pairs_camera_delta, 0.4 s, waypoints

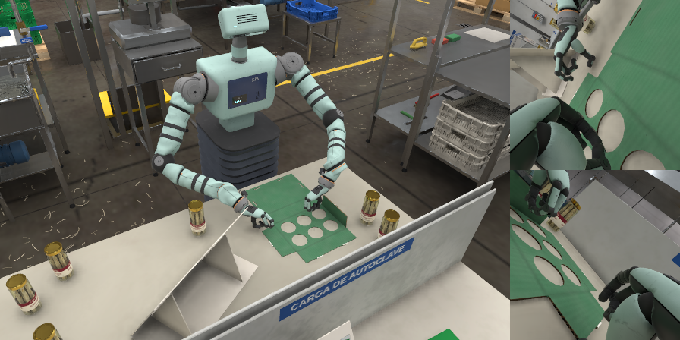R 41 225 1458, 41 86 30, 71 -10 -70, 31, tips 12 9 91, 13 69 91, 5 37 62. L 229 164 1512, 6 90 44, 86 -27 43, 0, tips 15 -34 91, 16 -43 92, 6 -37 62. Base. Camera 1088, 0 -79 -61

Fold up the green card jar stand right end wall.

R: position x=+0 y=+0 z=+0 grip=+1 thumb thumb_x=+1 thumb_y=+0 thumb_z=+0 index index_x=+0 index_y=+0 index_z=+0 middle middle_x=+0 middle_y=+0 middle_z=+0 | L: position x=+1 y=+3 z=+2 rotation rx=+0.3 ry=+0.3 rz=-0.4 thumb thumb_x=+0 thumb_y=-2 thumb_z=-2 index index_x=+1 index_y=+3 index_z=-2 middle middle_x=+0 middle_y=+0 middle_z=-3
